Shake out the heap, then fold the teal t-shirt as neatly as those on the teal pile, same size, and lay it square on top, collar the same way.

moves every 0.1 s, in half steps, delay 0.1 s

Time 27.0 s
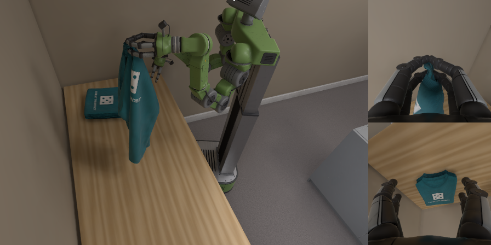C548 R476757592469595500500500400126t518426647i518574647m482574647r482426647e559741602 L466622452400509500500500600000t518503646i518494648m482493647r482510647e545690467

hold
hold
hold
hold
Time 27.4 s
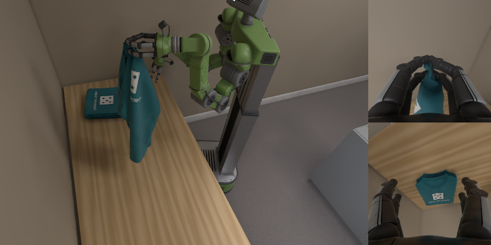C548 R476757592469595500500500400126t518426647i518574647m482574647r482426647e559741602 L466622452400509500500500600000t518503646i518494648m482493647r482510647e545690467

hold
hold
hold
hold
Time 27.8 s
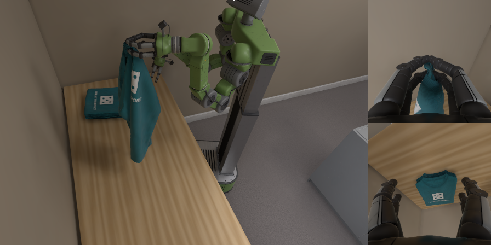C548 R476757592469595500500500400126t518426647i518574647m482574647r482426647e559741602 L466622452400509500500500600000t518503646i518494648m482493647r482510647e545690467

hold
hold
hold
hold
